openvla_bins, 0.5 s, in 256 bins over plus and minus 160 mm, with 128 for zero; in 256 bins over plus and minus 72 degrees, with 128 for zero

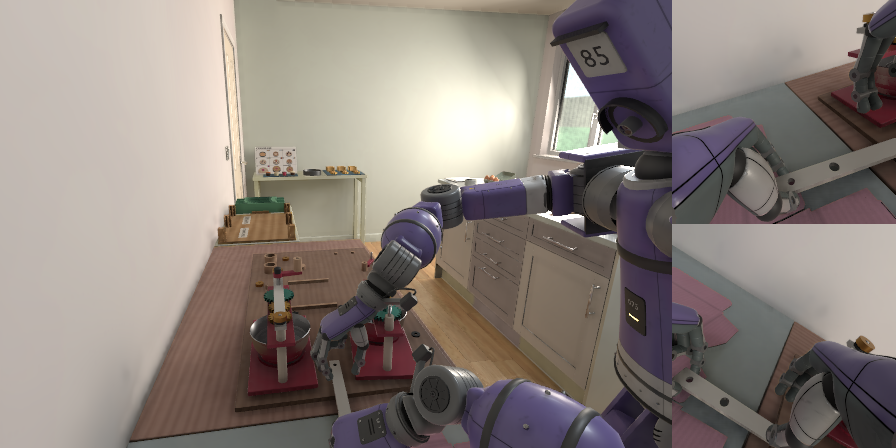R 12 272 685, 1 98 22, -99 4 -12, 35, tips 15 22 124, 24 72 126, 7 72 125, -10 40 66. L 28 363 579, -5 79 61, 99 -3 12, 8, tips 16 -31 124, 16 -63 125, 7 -45 62, -10 -42 56. Base. Camera 542, 0 -96 -28

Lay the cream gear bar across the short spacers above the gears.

127 136 129 128 128 128 92 128 128 128 128 128 128 128 128 128 128 128 128 128 128 128 128 128 128 0 128 128 128 128 128 128 128 128 128 128 128 128 128 128 128
